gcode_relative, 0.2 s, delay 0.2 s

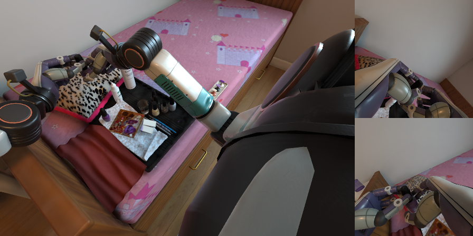R 573 -218 292, 46 67 -58, 80 -60 -6, 41, tips 15 19 122, 24 76 123, 6 75 123, -8 32 78, -18 32 70. L 580 -209 329, -1 -99 -14, -100 1 1, 14, tips 16 -32 122, 25 -60 123, 5 -61 122, -8 -29 64, -17 -31 56. Camera 117 -58 615, 36 -47 -81, -79 -61 0

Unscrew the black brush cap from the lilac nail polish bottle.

T1 G91 G1 X-1.3 Y-1.6 Z0.0 A-0.1 B0.3 C0.1 S41.7
T2 G91 G1 X-1.1 Y-1.1 Z0.2 A0.0 B0.0 C0.0 S0.1
